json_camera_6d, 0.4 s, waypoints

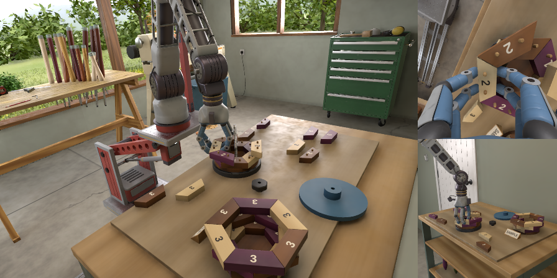R 24 26 850, 7 90 44, 99 0 -17, 27, tips 18 -21 146, 18 22 146, -18 22 146, -18 -22 146. Base. Camera 472, -8 -90 -43
{"arm": {"position": [0.024, 0.026, 0.850], "rotation": [0.149, -0.445, 0.883, 0.986, -0.001, -0.166], "gripper": 0.027, "thumb": [0.018, -0.021, 0.146], "index": [0.018, 0.022, 0.146], "middle": [-0.018, 0.022, 0.146], "ring": [-0.018, -0.022, 0.146]}, "base": [0.000, 0.000, 0.000]}

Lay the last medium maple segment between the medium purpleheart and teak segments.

{"arm": {"position": [0.023, 0.022, 0.848], "rotation": [0.149, -0.445, 0.883, 0.986, -0.001, -0.166], "gripper": 0.034, "thumb": [0.018, -0.026, 0.147], "index": [0.018, 0.027, 0.146], "middle": [-0.018, 0.026, 0.147], "ring": [-0.018, -0.026, 0.146]}, "base": [0.000, 0.000, 0.000]}
